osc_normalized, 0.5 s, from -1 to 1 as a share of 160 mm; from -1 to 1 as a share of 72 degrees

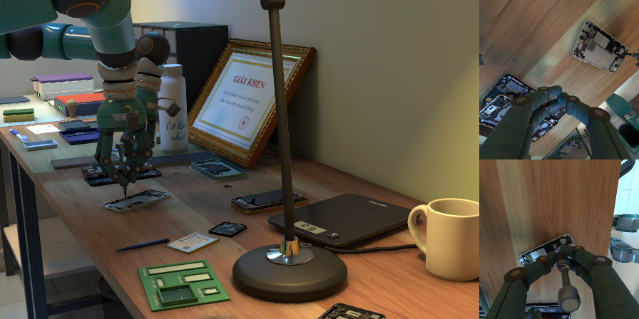R 503 -100 65, 1 0 -100, -100 -1 -1, 3, tips 0 -9 145, 12 9 146, -12 13 146. L 562 49 56, -29 -12 -95, -70 -65 29, 0, tips 0 6 145, 12 -4 146, -12 -3 146. Base. Camera 172 -1256 391, 43 87 -25, 90 -45 -2

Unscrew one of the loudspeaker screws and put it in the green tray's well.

[-0.017, -0.005, 0.001, 0.002, -0.003, -0.754, 1.00, 0.000, 0.019, -0.013, 0.000, -0.016, -0.009, 0.000, -0.013, -0.012, 0.000, 0.000, 0.000, 0.000, 0.000, 0.000, 1.00, 0.000, 0.000, 0.000, 0.000, 0.000, 0.000, 0.000, 0.000, 0.000, 0.000, 0.000, 0.000]
